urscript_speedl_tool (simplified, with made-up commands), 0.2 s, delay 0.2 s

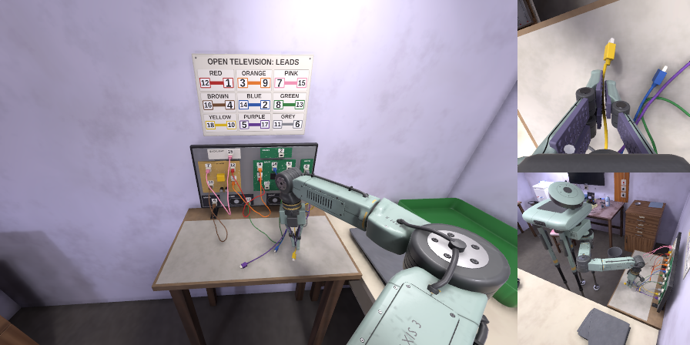R 134 510 445, 15 98 -13, -96 18 20, 2. Base. Head -3 27. Camera 560, 0 45 89, 100 0 0

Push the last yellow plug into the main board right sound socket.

speedl(in_tool([-0.003, -0.073, 0.077, 0.54, -0.09, -0.68]), a=5)
rq_move(255)
set_base([0.000, 0.000, 0.00])
set_head([0.00, 0.00])
